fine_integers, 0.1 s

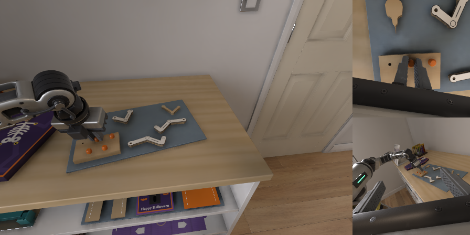R 385 -233 313, 3 100 -7, 99 -4 -11, 110. L 424 329 38, 33 9 -94, 27 -96 0, 13. Camera 124 18 401, 76 17 -63, 21 -98 0
38466,-23261,31335,-13353,-11584,-11178,11000,42413,32894,3780,-30217,-4081,-5281,1342

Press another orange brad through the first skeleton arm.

38464,-23252,31336,-13366,-11574,-11189,11000,42413,32894,4481,-30217,-4074,-5286,40
